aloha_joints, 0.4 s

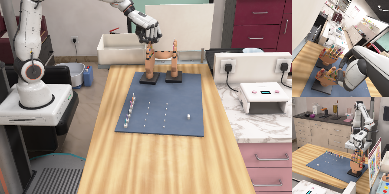R joints -40 9 100 -63 62 63, 603 290 212, 11 -3 -99, 95 -29 12, 0, tips 23 51 154, 27 77 157, 9 64 89, -14 60 80, -31 59 72. Torso joints 440. Base. Camera 714 -1308 823, -8 86 -50, 100 8 -2
[-0.691, 0.154, 1.753, -1.095, 1.083, 1.096, 0.00, 0.023, 0.051, 0.154, 0.027, 0.077, 0.157, 0.009, 0.064, 0.089, -0.014, 0.060, 0.080, -0.031, 0.059, 0.072, 0.440, 0.000, 0.000, 0.000]

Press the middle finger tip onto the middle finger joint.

[-0.691, 0.150, 1.750, -1.094, 1.088, 1.090, 0.00, 0.025, 0.062, 0.150, 0.028, 0.066, 0.151, 0.009, 0.064, 0.089, -0.014, 0.060, 0.079, -0.030, 0.059, 0.073, 0.441, 0.000, 0.000, 0.000]
